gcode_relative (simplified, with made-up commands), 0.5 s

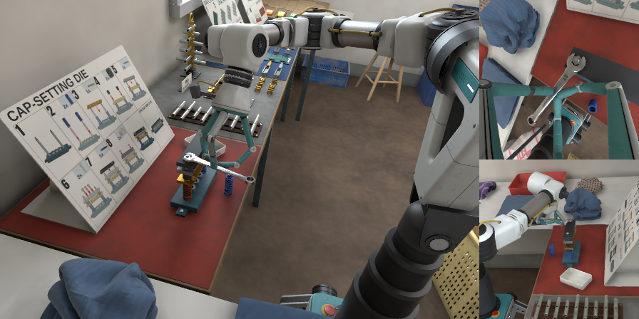R 468 28 119, 4 49 -87, -8 -87 -49, 5, tips 0 -18 168, 3 0 166, -5 -1 166. Base. Camera 313 574 597, 15 -79 -60, -96 -25 9

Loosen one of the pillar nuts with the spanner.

G91 G1 X2.7 Y-21.8 Z-0.3 A-0.1 B-0.3 C18.0 S7.3
M100 (base) 0.1 -0.1 0.0
